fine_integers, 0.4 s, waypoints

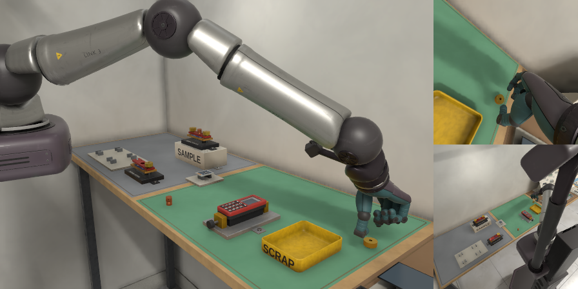R 661 -376 33, 0 0 -100, 98 21 0, 22, tips 16 21 107, 17 73 107, 7 43 74, -10 41 66, -22 39 59. Base. Camera 114 -811 379, 42 87 -25, 90 -44 -1
66082,-37636,3303,-19693,-24472,-31,2237,1626,2079,10676,1652,7312,10738,660,4319,7395,-962,4060,6558,-2154,3896,5913,0,0,0

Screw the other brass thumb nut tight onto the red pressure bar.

66560,-37466,-151,-19691,-24469,-31,2262,1629,2071,10678,1646,7306,10742,661,4320,7406,-963,4015,6507,-2135,3890,5913,2,4,0
